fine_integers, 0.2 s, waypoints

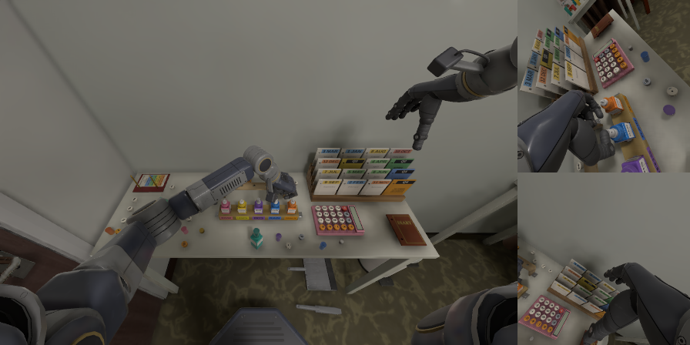R 482 -342 435, 0 0 -100, 100 0 0, 96, tips 15 -12 123, 21 106 124, 4 106 125, -13 107 122, -28 104 102. L 508 -79 104, 8 16 -98, -16 98 15, 12, tips 17 -28 103, 18 -67 107, 6 -44 74, -10 -40 66, -21 -39 60. Base. Head 0 48. Camera 108 -1 695, 67 0 -74, 0 -100 0
48179,-34245,43474,-22194,-22197,-31,9600,1494,-1202,12307,2112,10563,12425,394,10632,12533,-1255,10667,12163,-2814,10435,10223,50789,-7856,10441,-2328,30359,2353,1244,1690,-2809,10281,1761,-6731,10744,645,-4374,7382,-964,-4004,6578,-2120,-3895,5961,0,0,0,8,8371

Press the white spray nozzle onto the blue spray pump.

48436,-34305,43399,-22179,-22181,-16,9600,1492,-1200,12307,2113,10562,12425,393,10631,12533,-1256,10666,12164,-2815,10434,10224,50754,-8144,10590,-2246,30345,764,1825,1834,-2205,11090,1779,-6791,10713,646,-4375,7372,-969,-3981,6547,-2103,-3942,5908,1,4,-2,-10,8373
